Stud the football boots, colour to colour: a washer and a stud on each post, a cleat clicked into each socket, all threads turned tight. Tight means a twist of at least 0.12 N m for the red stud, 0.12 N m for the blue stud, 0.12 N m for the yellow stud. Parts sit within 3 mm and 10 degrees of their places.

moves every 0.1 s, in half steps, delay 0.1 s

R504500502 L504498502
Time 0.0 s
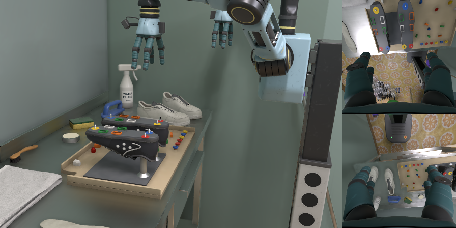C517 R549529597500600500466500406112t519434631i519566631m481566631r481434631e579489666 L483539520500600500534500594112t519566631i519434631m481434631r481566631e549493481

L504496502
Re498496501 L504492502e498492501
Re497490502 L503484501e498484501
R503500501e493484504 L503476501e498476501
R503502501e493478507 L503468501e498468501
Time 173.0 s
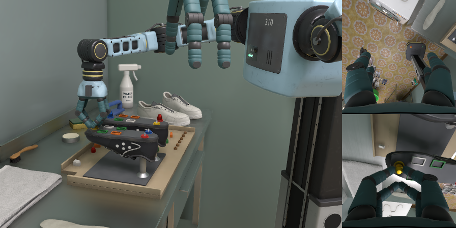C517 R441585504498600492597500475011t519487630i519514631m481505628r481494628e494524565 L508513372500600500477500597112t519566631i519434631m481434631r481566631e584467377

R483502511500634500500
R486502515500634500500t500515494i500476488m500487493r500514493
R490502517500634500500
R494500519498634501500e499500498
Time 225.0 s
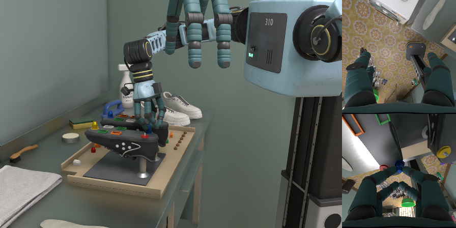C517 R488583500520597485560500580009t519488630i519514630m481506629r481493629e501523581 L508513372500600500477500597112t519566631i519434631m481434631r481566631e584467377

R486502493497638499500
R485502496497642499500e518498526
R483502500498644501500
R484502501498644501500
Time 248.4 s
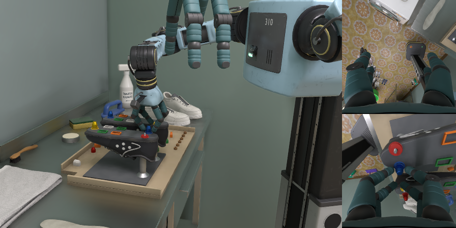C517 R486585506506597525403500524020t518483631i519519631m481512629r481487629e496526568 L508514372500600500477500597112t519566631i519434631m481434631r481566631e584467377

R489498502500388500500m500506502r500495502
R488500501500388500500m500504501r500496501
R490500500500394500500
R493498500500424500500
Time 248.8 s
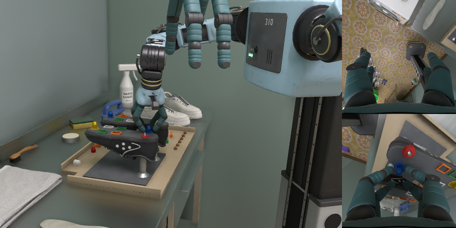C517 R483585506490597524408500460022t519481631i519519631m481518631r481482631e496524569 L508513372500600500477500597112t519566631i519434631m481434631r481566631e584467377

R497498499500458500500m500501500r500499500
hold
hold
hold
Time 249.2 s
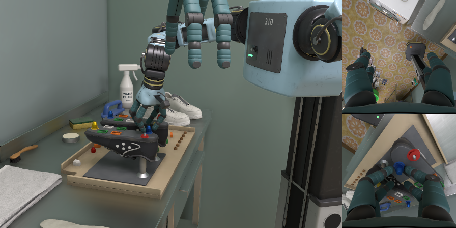C517 R483585506485597522417500444022t519481631i519519631m481519631r481482631e496523570 L508514372500600500477500597112t519566631i519434631m481434631r481566631e584467377

hold
hold
R502500503
R503498505
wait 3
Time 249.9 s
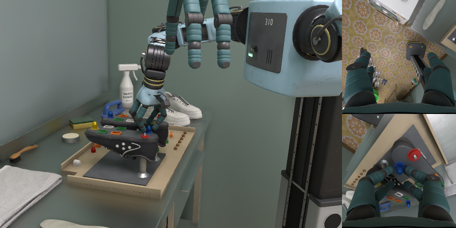C517 R483585506485597522417500444022t519481631i519519631m481519631r481481631e496523570 L508513372500600500477500597112t519566631i519434631m481434631r481566631e584467377

R501500502t500504500i500494499m500496500r500504500
hold
Rt500504500m500496500r500504500
R501500502t500504500i500501500m500496500r500504500
Rt500499500i500501500m500496500r500504500
Rt500504498i500491497m500493497r500507497
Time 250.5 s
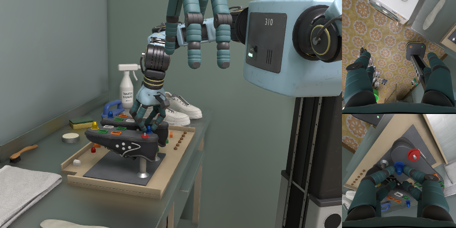C517 R483585506486597522417500444015t519485631i519517631m481514631r481486631e496523570 L508514372500600500477500597112t519566631i519434631m481434631r481566631e584467377

Rt500517492i500472486m500476487r500524487
Rt500528484i500459472m500464473r500537473
Rt500530481i500456466m500466471r500535471
R502498503500504500500m500466472e498494497
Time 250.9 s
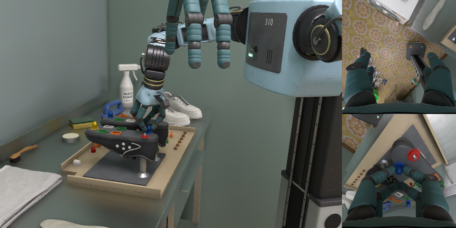C517 R483585506486597522417500444010t519487629i519514630m481505627r481495627e496523570 L508514372500600500477500597112t519566631i519434631m481434631r481566631e584467377

R503498505500524500500e497496495
R504498507500546500500
R507498507500564500500
R509498506500568500500t500527485i500459470m500469476r500531475
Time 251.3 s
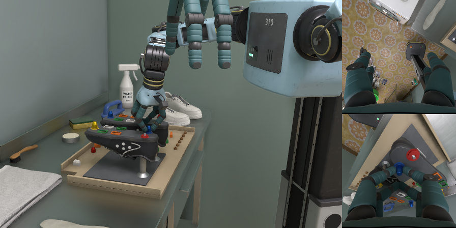C517 R483585506489597524409500458010t519488629i519514630m481505627r481495627e495523569 L508514372500600500477500597112t519566631i519434631m481434631r481566631e584467377

R508498504500550500500t500527484i500458469m500468475r500532474
Rt500529482i500457466m500467472r500534471
hold
hold
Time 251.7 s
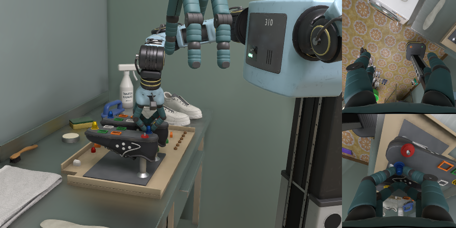C517 R484585506496597526401500483010t518488629i519514630m481505627r481495627e495525568 L508514372500600500477500597112t519566631i519434631m481434631r481566631e584467377

R502498503
hold
R504498502500514500500
R507498503500540500500
R509498503500562500500
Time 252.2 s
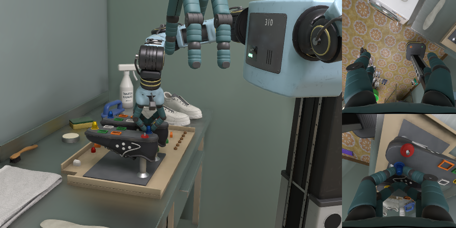C517 R484585506497596526401500487010t518488629i519514630m481505627r481496627e495525568 L508514372500600500477500597112t519566631i519434631m481434631r481566631e584467377

R511498502500574500500e502508499
R511498502500566500500e501504497
hold
R505498504500520500500
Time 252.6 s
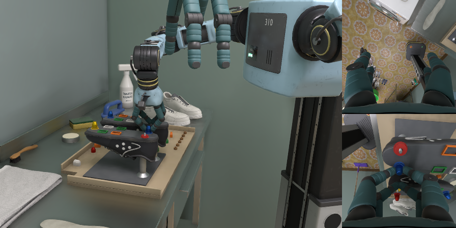C517 R486585506506596526403500524010t517488629i519514630m481505627r481496627e496526568 L508514372500600500477500597112t519566631i519434631m481434631r481566631e584467377

hold
hold
hold
R504498502498512501500
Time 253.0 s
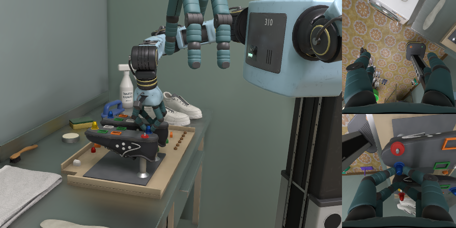C517 R486585506507596525404500529010t517488629i519514630m481505627r481496627e496526568 L508514372500600500477500597112t519566631i519434631m481434631r481566631e584467377

R507498503498522501500
R505498504500520500500
Rt502529482i499457466
Ri499457466
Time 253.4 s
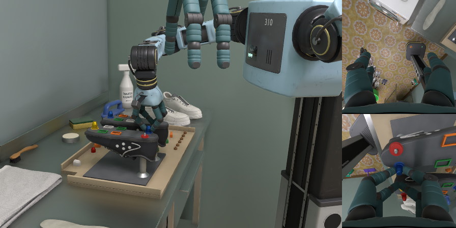C517 R486585506509597524407500537010t517488629i519514630m481505627r481496627e496527568 L508514372500600500477500597112t519566631i519434631m481434631r481566631e584467377

Ri498457466
Ri498457466
Ri498457466
R504498502497508499500i498457466
R506498501497518499500t502529483i498457466
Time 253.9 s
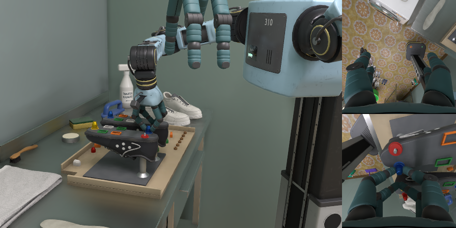C517 R486585506510596525408500538010t517488629i519514630m481505627r481496627e496527568 L508514372500600500477500597112t519566631i519434631m481434631r481566631e584467377

R506498501500522500500i498457466
Ri498457466
R504498502500510500500t501529482i498457466
Ri498457466
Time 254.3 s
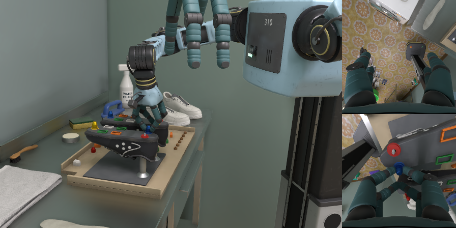C517 R486585505512597523412500547009t519488629i519513630m481505627r481496627e496527568 L508514372500600500477500597112t519566631i519434631m481434631r481566631e584467377

Ri498457466
Rt500528483i498457466
Rt500522488i498465477m500473481r500527480
Rt500508497i499487495m500490495r500510495
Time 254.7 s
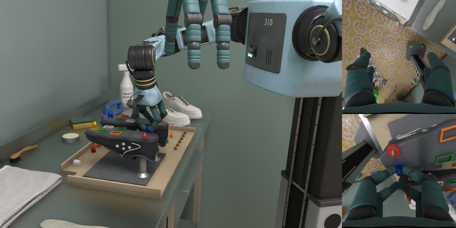C517 R487585505512597523412500548010t518488629i519514630m481505627r481495628e496527568 L508514372500600500477500597112t519566631i519434631m481434631r481566631e585467377

Rt500499500i500501500m500501500r500499500
R504500507t500497500i500503500m500503500r500497500
R504500507t500497500m500503500r500497500
hold
R502498503
